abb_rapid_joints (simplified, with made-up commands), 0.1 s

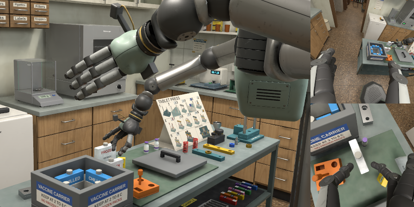R joints 65 59 -94 75 -36 9 148, 619 -372 141, 36 35 -86, 73 -68 3, 42, tips 0 -31 145, 23 103 129, 0 29 146, -23 103 129. L joints 91 130 -67 142 -43 28 -166, 380 379 568, 73 -45 -52, -44 -89 14, 126, tips 0 76 145, 23 -74 147, 0 -74 147, -23 -74 147. Torso joints 918. Base. Camera 87 1114 678, 24 -95 -20, -97 -25 5
T_ROB_R: MoveAbsJ [65.4,59.0,-94.1,75.1,-35.7,9.2,148.4], v10, fine, tool0;
T_ROB_R: g_MoveTo 42.2;
T_ROB_R: Set_thumb [0.0,-30.8,144.8];
T_ROB_R: Set_index [23.0,102.6,129.0];
T_ROB_R: Set_middle [0.0,29.1,146.4];
T_ROB_R: Set_ring [-23.0,102.6,129.0];
T_ROB_L: MoveAbsJ [91.4,129.6,-67.3,141.8,-42.7,27.7,-165.7], v10, fine, tool0;
T_ROB_L: g_MoveTo 126.1;
T_ROB_L: Set_thumb [0.0,75.8,144.9];
T_ROB_L: Set_index [23.0,-74.1,146.5];
T_ROB_L: Set_middle [0.0,-74.1,146.5];
T_ROB_L: Set_ring [-23.0,-74.1,146.5];
Set_torso [918.0];
Set_base [0.0,0.0,0.0];

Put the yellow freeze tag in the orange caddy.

T_ROB_R: MoveAbsJ [60.8,61.7,-91.2,75.8,-29.7,6.5,154.0], v200, fine, tool0;
T_ROB_R: g_MoveTo 42.7;
T_ROB_R: Set_thumb [0.0,-30.7,145.1];
T_ROB_R: Set_index [23.0,102.7,128.9];
T_ROB_R: Set_middle [0.0,30.1,146.5];
T_ROB_R: Set_ring [-23.0,102.7,128.9];
Set_base [0.0,-0.2,0.0];
